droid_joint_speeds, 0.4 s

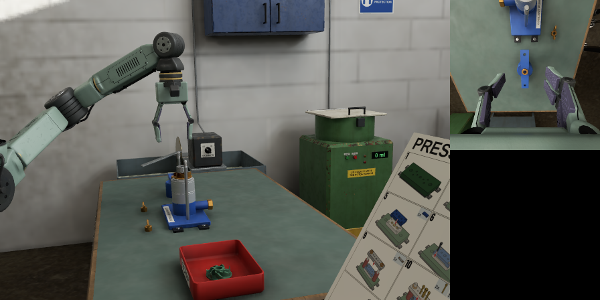R joints -64 114 66 83 67 115 60, 692 150 186, 0 0 -100, -100 -2 0, 74. Torso joints 551. Base. Camera 582 -1113 370, 19 96 -18, 98 -20 -3

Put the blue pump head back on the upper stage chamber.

[-0.24, -0.14, 0.26, 0.28, 0.06, -0.35, 0.09, 0.38, 0.002, 0.000, 0.000, 0.000]
